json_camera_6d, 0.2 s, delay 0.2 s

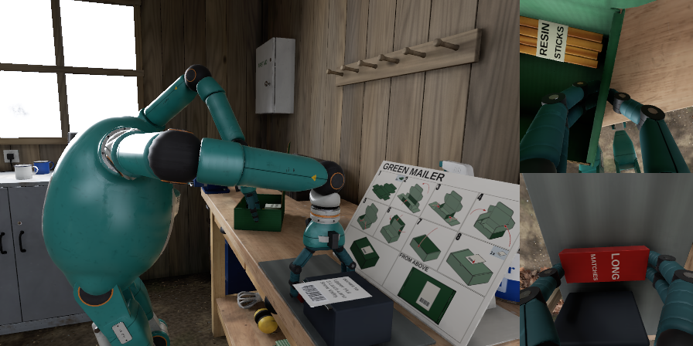R 132 242 712, -1 99 16, 95 -3 30, 105, tips 0 -63 145, 12 59 147, -12 59 147. L -13 150 1125, 24 96 16, 2 16 -99, 4, tips 0 6 144, 12 -13 146, -12 -16 146. Base. Camera 375, 1 -99 -16
{"right": {"position": [0.132, 0.242, 0.712], "rotation": [-0.301, -0.154, 0.941, 0.953, -0.035, 0.300], "gripper": 0.105, "thumb": [0.000, -0.063, 0.145], "index": [0.012, 0.059, 0.147], "middle": [-0.012, 0.059, 0.147]}, "left": {"position": [-0.013, 0.150, 1.125], "rotation": [0.970, -0.241, -0.021, 0.018, 0.157, -0.987], "gripper": 0.004, "thumb": [0.000, 0.006, 0.144], "index": [0.012, -0.013, 0.146], "middle": [-0.012, -0.016, 0.146]}, "base": [0.000, 0.000, 0.000]}

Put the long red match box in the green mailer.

{"right": {"position": [0.132, 0.242, 0.713], "rotation": [-0.301, -0.154, 0.941, 0.953, -0.034, 0.300], "gripper": 0.090, "thumb": [0.000, -0.055, 0.146], "index": [0.012, 0.052, 0.148], "middle": [-0.012, 0.052, 0.148]}, "left": {"position": [0.006, 0.149, 1.127], "rotation": [0.945, -0.273, 0.181, 0.229, 0.156, -0.961], "gripper": 0.000, "thumb": [0.000, -0.013, 0.133], "index": [0.012, 0.003, 0.139], "middle": [-0.012, 0.005, 0.137]}, "base": [0.000, 0.000, 0.000]}
